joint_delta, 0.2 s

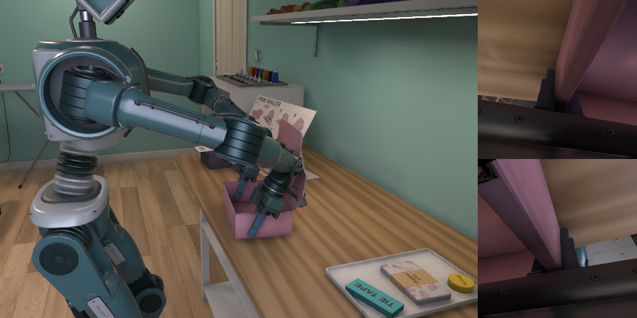R joints 75 23 -106 75 104 -82 49, 412 -117 23, -44 1 -90, -1 -100 -1, 9. L joints 76 24 -105 80 97 -79 53, 420 113 28, -34 1 -94, -3 -100 0, 8. Torso joints 439. Base. Camera 182 -1023 530, 20 93 -31, 98 -20 1

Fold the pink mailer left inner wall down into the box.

R495497501485508492488499 L492485503460522472470499 B500500500
